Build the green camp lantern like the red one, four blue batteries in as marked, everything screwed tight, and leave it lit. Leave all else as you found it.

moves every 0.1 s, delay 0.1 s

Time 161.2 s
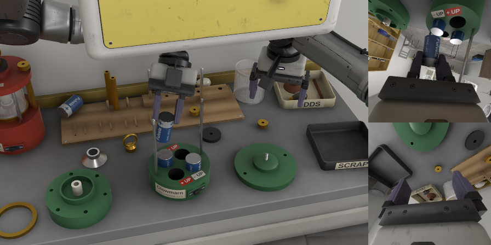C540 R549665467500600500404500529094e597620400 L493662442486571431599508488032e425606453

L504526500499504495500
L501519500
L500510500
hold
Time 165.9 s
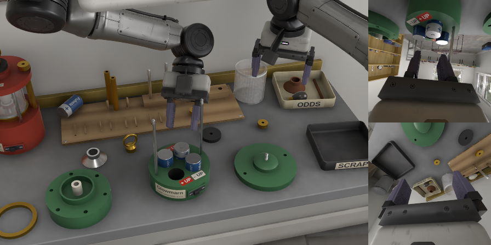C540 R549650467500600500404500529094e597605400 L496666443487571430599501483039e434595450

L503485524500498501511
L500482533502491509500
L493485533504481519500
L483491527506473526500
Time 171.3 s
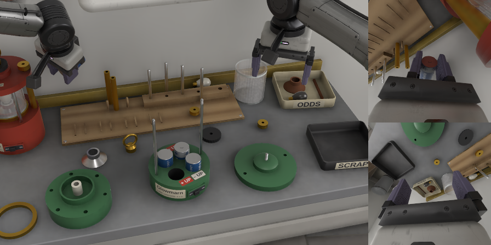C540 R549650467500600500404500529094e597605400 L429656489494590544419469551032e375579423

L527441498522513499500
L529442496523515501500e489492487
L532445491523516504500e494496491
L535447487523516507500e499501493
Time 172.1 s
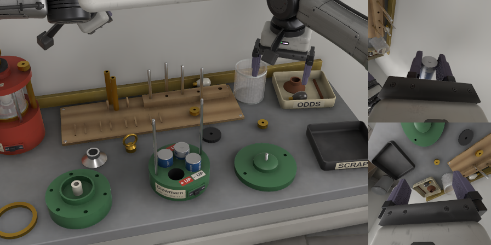C540 R549650467500600500404500529094e597605400 L458613477513547587457423547032e374580416

L547482464522515527500e529528506
L547493460521515530500e533531502
L544506458520513533500e536532498
L540517458519511535500e536529496
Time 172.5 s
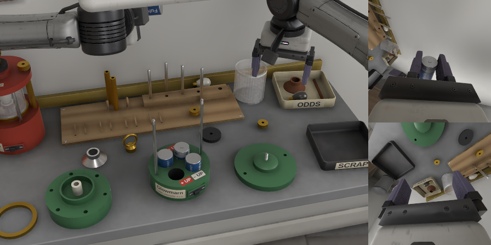C540 R549650467500600500404500529094e597605400 L477609461517524595504403524032e388593417

L534528459518510538500e535526494
L529536461517508539500e533522492
L522543465516506540500e530519490
L518547468514505541500e529517489
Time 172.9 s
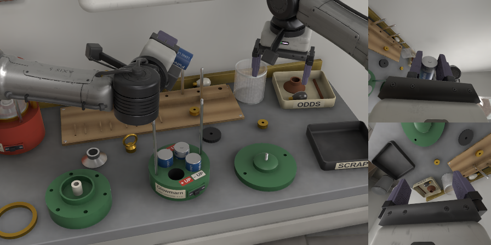C540 R549650467500600500404500529094e597604400 L490624444520509598558419496032e402603413

L512552471513504542500e527515488
L508555474512503541500e527514487
L504555479510502538500e525512486
L501553484508501535500e525510487
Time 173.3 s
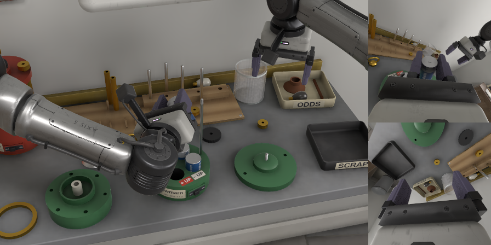C540 R549650467500600500404500529094e597605400 L494646433521502598593467481032e414609408

L499545489506501528500
L498534494504501519500
L498526497502500511500
L499521499500500506500
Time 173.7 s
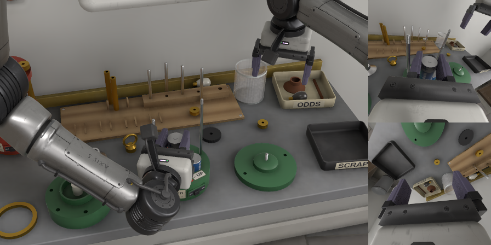C540 R549650467500600500404500529094e597604400 L493662430521501598598499479032e422611403

L500517500
L499514500
L500509500
hold
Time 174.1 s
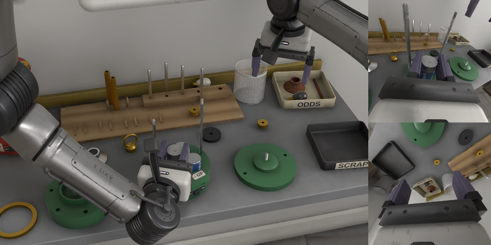C540 R549650467500600500404500529094e597604400 L493668430521502598598501479032e425612402

hold
hold
L499503501502500500500
L500506501503500499500
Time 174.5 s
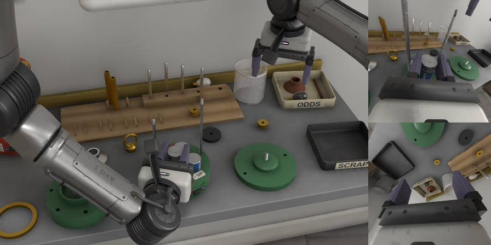C540 R549650467500600500404500529094e597604400 L493669430521501598598501479032e426613402

L501507500
L501506500
L500504500
hold
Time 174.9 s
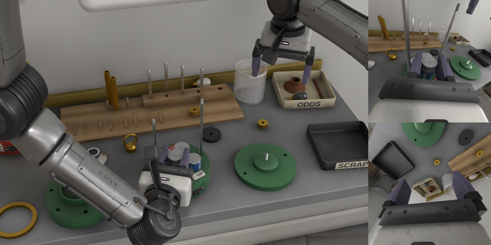C540 R549650467500600500404500529094e597604400 L493671430521500598598500479032e429613401

hold
hold
L500508500
L500516500
L500518500
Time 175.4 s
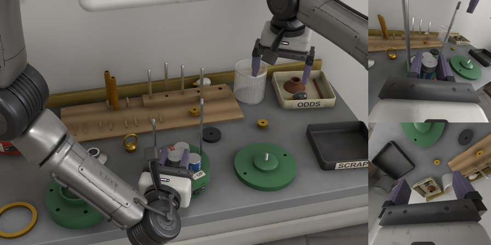C540 R549650467500600500404500529094e597604400 L493674430521499598598500479032e431614400

L500516500
L500510500
L500504500
hold
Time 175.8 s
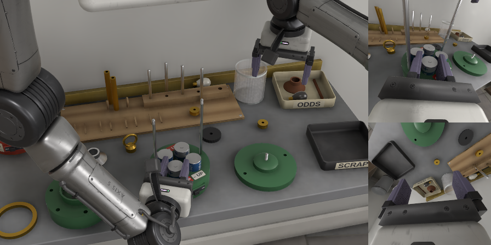C540 R549650467500600500404500529094e597604400 L493679430521499598598500479032e436614398

hold
L500500500500500500510
L500500500500500500507
hold
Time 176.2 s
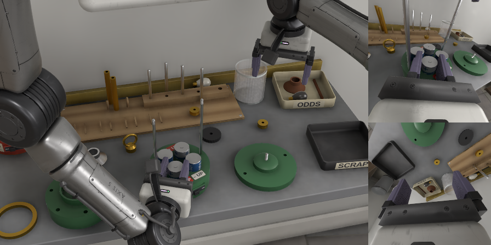C540 R549650467500600500404500529094e597604400 L493679430521500598598500479038e436614398

hold
hold
hold
hold
